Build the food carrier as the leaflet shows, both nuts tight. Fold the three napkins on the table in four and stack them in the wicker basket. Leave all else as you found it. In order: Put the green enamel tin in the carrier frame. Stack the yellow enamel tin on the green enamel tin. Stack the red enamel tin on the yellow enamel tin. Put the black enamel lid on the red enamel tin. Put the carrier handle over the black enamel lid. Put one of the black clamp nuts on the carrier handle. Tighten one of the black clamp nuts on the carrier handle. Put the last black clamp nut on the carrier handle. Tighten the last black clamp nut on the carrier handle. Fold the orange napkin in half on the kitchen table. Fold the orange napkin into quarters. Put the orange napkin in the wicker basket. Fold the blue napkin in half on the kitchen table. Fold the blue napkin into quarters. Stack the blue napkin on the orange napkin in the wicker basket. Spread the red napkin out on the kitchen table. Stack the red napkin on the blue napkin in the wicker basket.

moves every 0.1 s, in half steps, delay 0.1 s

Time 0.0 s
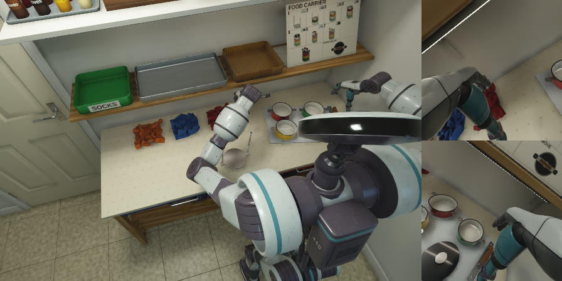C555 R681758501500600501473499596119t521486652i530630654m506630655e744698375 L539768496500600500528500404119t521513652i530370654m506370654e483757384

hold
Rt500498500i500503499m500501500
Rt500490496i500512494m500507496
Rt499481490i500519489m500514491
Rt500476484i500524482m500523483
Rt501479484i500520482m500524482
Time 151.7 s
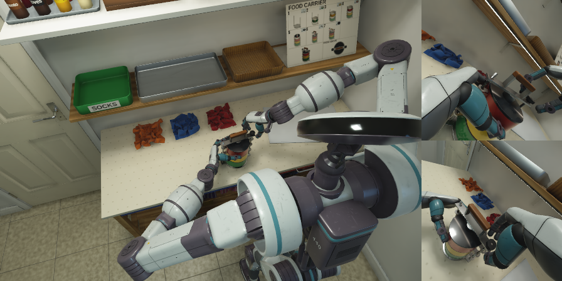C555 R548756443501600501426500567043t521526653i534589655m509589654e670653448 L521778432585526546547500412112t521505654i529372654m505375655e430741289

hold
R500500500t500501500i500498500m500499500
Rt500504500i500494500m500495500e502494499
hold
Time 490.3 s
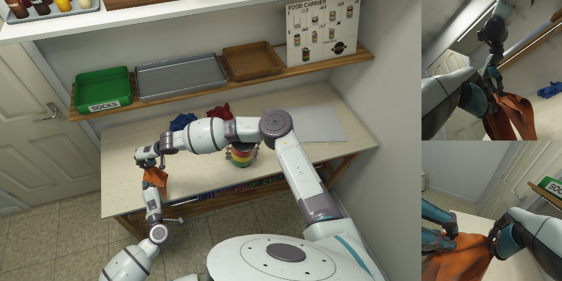C555 R415762399487599503403487521000t522552650i531571654m506569653e555677383 L422765371468560573525580445000t520453654i526434655m506437654e378741224

hold
R499498503
hold
hold
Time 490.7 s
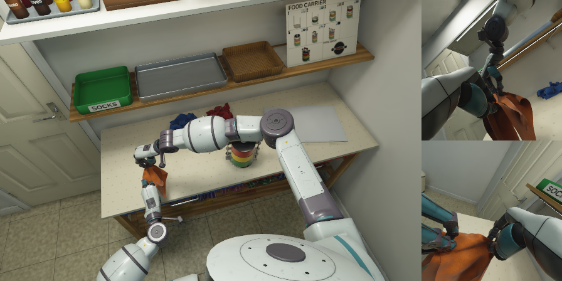C555 R415761399487599503403486521000t522552650i531571654m506569653e556676384 L422763371469562572525579444000t520453654i526434655m506437654e377740224

hold
R501500502
hold
hold
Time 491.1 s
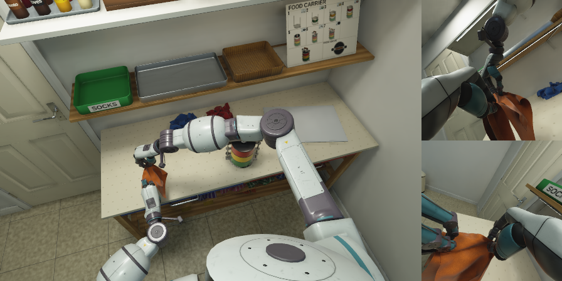C555 R415760399487599503403486521000t522552650i531571654m506569653e556676384 L422763371469562572525579444000t520453654i526434655m506437654e377740224

hold
hold
hold
hold
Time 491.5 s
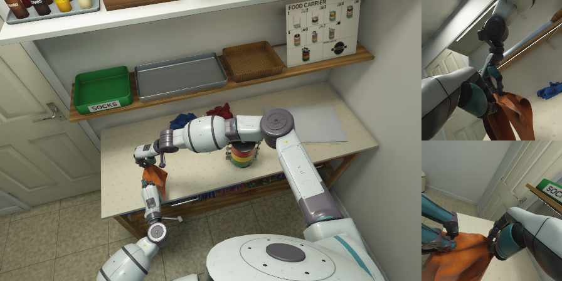C555 R415760399487599503403486521000t522552650i531571654m506569653e556676384 L422763371469562572525579444000t520453654i526434655m506437654e377740224

hold
hold
hold
hold
